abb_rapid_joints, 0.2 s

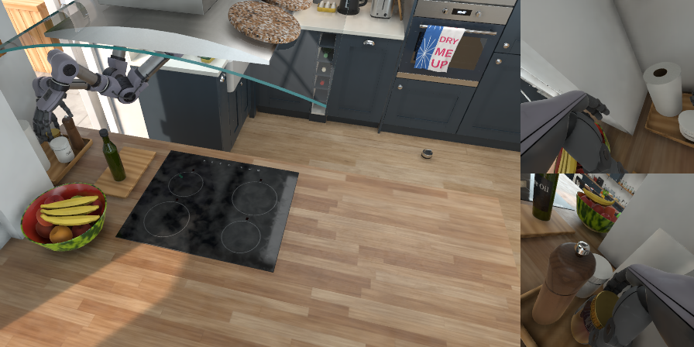R joints 26 -10 87 15 -85 -40, 588 -127 98, 0 0 -100, 72 70 0, 64, tips 16 7 124, 24 86 125, 5 87 126, -14 80 122, -35 80 109. L joints 47 -18 95 -14 -107 -4, 612 152 334, -3 -2 -100, -99 10 3, 91, tips 15 6 124, 25 -99 126, 5 -100 125, -16 -100 122, -39 -98 105. Torso joints 690. Base. Camera 900 1521 1192, -51 -50 -70, -70 71 0
T_ROB_R: MoveAbsJ [26.4,-10.0,86.9,15.0,-85.2,-39.5], vmax, fine, tool0;
T_ROB_R: g_MoveTo 64.2;
T_ROB_R: Set_thumb [16.1,7.4,124.5];
T_ROB_R: Set_index [24.0,85.7,125.5];
T_ROB_R: Set_middle [5.0,87.4,125.5];
T_ROB_R: Set_ring [-13.7,80.0,121.5];
T_ROB_R: Set_little [-34.9,79.6,109.4];
T_ROB_L: MoveAbsJ [46.9,-17.7,95.1,-13.9,-106.8,-4.3], vmax, fine, tool0;
T_ROB_L: g_MoveTo 91.1;
T_ROB_L: Set_thumb [15.2,6.4,124.2];
T_ROB_L: Set_index [25.3,-99.2,125.6];
T_ROB_L: Set_middle [5.0,-100.2,125.3];
T_ROB_L: Set_ring [-15.5,-99.8,121.7];
T_ROB_L: Set_little [-38.9,-98.2,105.3];
Set_torso [689.7];
Set_base [0.0,0.0,0.0];

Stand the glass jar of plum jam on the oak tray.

T_ROB_R: MoveAbsJ [26.4,-9.9,86.7,15.1,-85.0,-39.6], vmax, fine, tool0;
T_ROB_R: g_MoveTo 64.3;
T_ROB_R: Set_thumb [15.5,7.4,124.0];
T_ROB_R: Set_index [23.9,85.3,125.4];
T_ROB_R: Set_middle [5.0,88.3,125.5];
T_ROB_R: Set_ring [-13.7,80.2,121.4];
T_ROB_R: Set_little [-34.9,80.6,109.4];
T_ROB_L: MoveAbsJ [45.6,-15.2,94.9,-5.5,-107.9,-8.2], vmax, fine, tool0;
T_ROB_L: g_MoveTo 72.4;
T_ROB_L: Set_thumb [15.2,-4.6,124.2];
T_ROB_L: Set_index [24.3,-89.3,125.6];
T_ROB_L: Set_middle [5.0,-89.2,125.3];
T_ROB_L: Set_ring [-14.5,-89.7,121.7];
T_ROB_L: Set_little [-36.8,-91.0,108.3];
Set_base [-0.2,0.0,0.0];
